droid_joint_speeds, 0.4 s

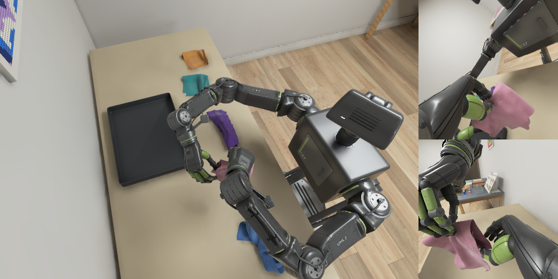R joints 95 35 -74 73 137 -79 -4, 477 -65 1013, -56 38 -73, 51 86 6, 23, tips 15 29 124, 21 67 125, 4 67 125, -13 65 122, -27 67 110. L joints 98 16 -59 76 131 -92 -68, 403 -39 1068, 7 -35 -93, 75 63 -19, 0, tips 16 -45 121, 20 -60 125, 4 -58 124, -13 -53 122, -28 -56 109. Torso joints 258. Base. Camera 618 275 1835, -18 -49 -85, -94 33 0

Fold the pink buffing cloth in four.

[-0.01, 0.05, 0.01, 0.05, 0.00, 0.00, 0.01, 0.88, -0.002, 0.000, 0.002, 0.000, -0.015, 0.000, 0.000, -0.017, 0.000, 0.000, -0.014, 0.000, 0.000, -0.017, 0.000, 0.00, 0.00, 0.00, 0.00, 0.00, 0.00, 0.00, 1.00, 0.000, 0.000, 0.000, 0.000, 0.000, 0.000, 0.000, 0.000, 0.000, 0.000, 0.000, 0.000, 0.000, 0.000, 0.000, 0.000, 0.000, 0.000, 0.000]
